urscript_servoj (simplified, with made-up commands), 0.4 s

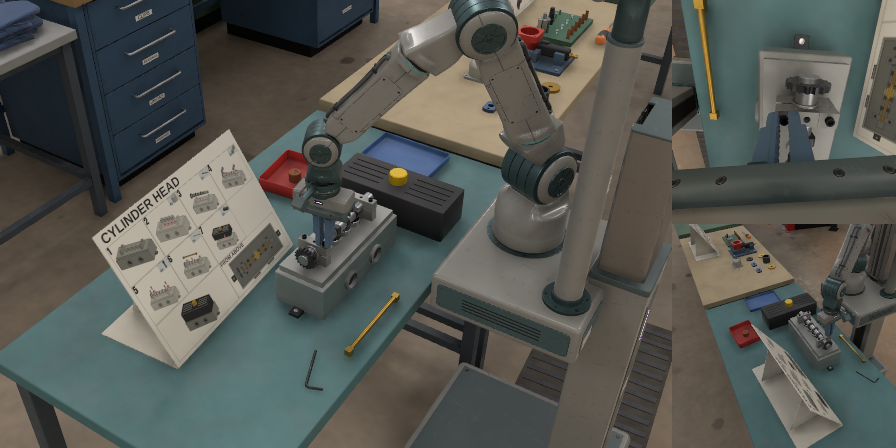R joints -66 22 -30 120 17 41 107, 386 286 159, 0 0 -100, 99 15 0, 9. Torso joints 553. Camera -289 1296 1144, 43 -66 -61, -84 -54 0
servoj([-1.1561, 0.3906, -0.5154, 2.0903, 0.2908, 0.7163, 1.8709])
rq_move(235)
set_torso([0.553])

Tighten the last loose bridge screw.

servoj([-1.0487, 0.3716, -0.3864, 2.0904, 0.2114, 0.7064, 1.3883])
rq_move(210)
